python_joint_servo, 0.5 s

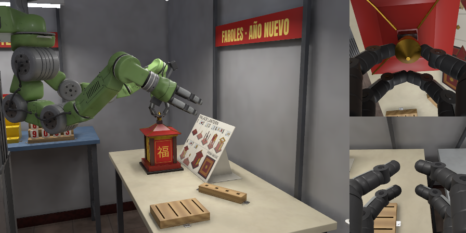R joints 45 -28 96 61 68 -97 85, 547 -448 435, 87 0 -50, 0 -100 0, 18, tips 18 -17 147, 18 17 146, -18 17 146, -18 -17 147. L joints 6 44 26 49 75 -165 -120, 654 254 293, 0 1 -100, 99 -16 0, 25, tips 18 20 145, 18 -20 145, -18 -5 141, -18 4 140. Torso joints 789. Base. Camera 136 -1402 576, 34 93 -17, 94 -34 -2
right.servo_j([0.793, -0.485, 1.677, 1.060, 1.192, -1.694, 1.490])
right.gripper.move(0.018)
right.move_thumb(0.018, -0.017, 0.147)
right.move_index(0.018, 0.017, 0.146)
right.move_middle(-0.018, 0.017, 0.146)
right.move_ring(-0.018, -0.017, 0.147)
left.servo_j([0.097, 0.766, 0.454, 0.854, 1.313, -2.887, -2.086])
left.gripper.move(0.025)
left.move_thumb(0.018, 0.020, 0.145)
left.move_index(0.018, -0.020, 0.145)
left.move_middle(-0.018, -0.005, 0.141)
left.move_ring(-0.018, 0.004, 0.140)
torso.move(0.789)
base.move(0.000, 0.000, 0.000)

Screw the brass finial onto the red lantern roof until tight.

right.servo_j([0.793, -0.485, 1.676, 1.060, 1.192, -1.693, 1.490])
left.servo_j([0.104, 0.713, 0.538, 0.824, 1.314, -2.886, -2.482])
left.gripper.move(0.010)
left.move_thumb(0.018, -0.011, 0.129)
left.move_index(0.018, 0.023, 0.119)
left.move_middle(-0.018, 0.021, 0.123)
left.move_ring(-0.018, -0.022, 0.123)
